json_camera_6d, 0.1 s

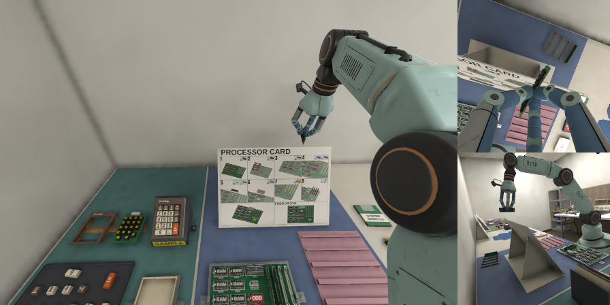R 255 -70 578, -2 67 75, 98 14 -10, 0, tips 0 -9 145, 6 4 144, -4 4 146. Base. Camera 600, 0 -83 -56
{"arm": {"position": [0.255, -0.070, 0.578], "rotation": [0.175, -0.732, 0.658, 0.984, 0.142, -0.104], "gripper": 0.000, "thumb": [0.000, -0.009, 0.145], "index": [0.006, 0.004, 0.144], "middle": [-0.004, 0.004, 0.146]}, "base": [0.000, 0.000, 0.000]}

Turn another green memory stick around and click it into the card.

{"arm": {"position": [0.254, -0.066, 0.574], "rotation": [0.134, -0.734, 0.665, 0.991, 0.109, -0.079], "gripper": 0.027, "thumb": [0.000, 0.014, 0.129], "index": [-0.020, -0.012, 0.121], "middle": [0.023, -0.014, 0.119]}, "base": [0.000, 0.000, 0.000]}
